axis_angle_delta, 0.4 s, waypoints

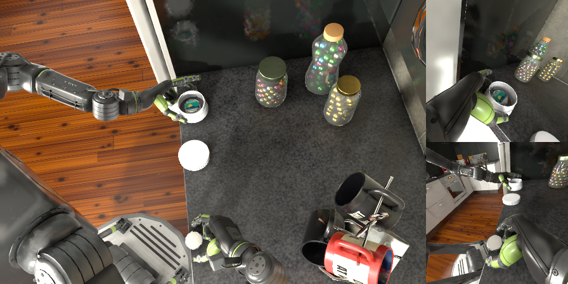R 218 -281 21, -49 52 -71, 74 67 -1, 43, tips 15 7 124, 15 86 126, 6 43 74, -10 41 66, -21 39 59. L 486 -31 22, 27 -80 -53, -96 -26 -8, 92, tips 15 -7 125, 25 -134 107, 6 -95 125, -10 -41 58, -21 -40 53. Camera 145 -502 942, 29 34 -90, 62 -78 -9

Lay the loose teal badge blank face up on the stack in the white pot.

right position: 0.0 0.1 -1.1; rotation: 0.49 -0.66 0.57 0.6; gripper: 4.3; thumb: 0.0 0.0 0.0; index: 0.0 0.0 0.0; middle: 0.0 0.0 0.0; little: -0.1 0.0 0.0
left position: 0.0 0.0 0.0; gripper: 7.7; thumb: -0.1 -1.6 -0.1; index: 0.0 0.0 0.0; middle: 0.0 1.7 -0.1; ring: 0.0 0.0 0.0; little: 0.0 0.0 0.0
